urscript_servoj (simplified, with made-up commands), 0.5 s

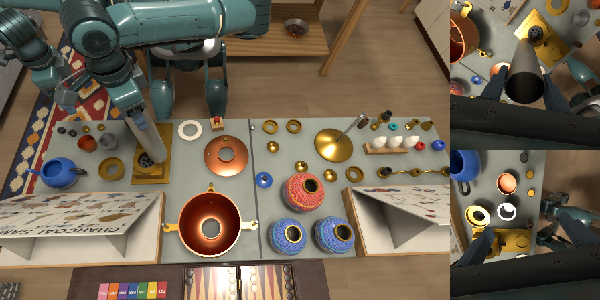R joints 136 70 -115 127 -67 96 -51, 328 -283 221, 0 0 -100, -96 -26 0, 104. L joints 119 -2 -91 56 -64 104 1, 476 -45 333, 0 0 -100, -87 -50 0, 53. Torso joints 274. Base. Camera 777 130 770, -43 4 -90, 3 100 2
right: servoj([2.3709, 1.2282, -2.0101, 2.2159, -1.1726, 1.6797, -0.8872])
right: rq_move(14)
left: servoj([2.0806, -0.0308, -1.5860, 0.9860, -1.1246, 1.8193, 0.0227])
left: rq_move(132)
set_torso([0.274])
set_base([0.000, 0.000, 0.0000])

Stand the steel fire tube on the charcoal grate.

right: servoj([2.3706, 1.2297, -2.0098, 2.2172, -1.1732, 1.6791, -0.8868])
left: servoj([2.0413, -0.1543, -1.5975, 0.9156, -1.1422, 1.7705, 0.0614])
left: rq_move(156)
set_base([0.000, 0.000, 0.0001])
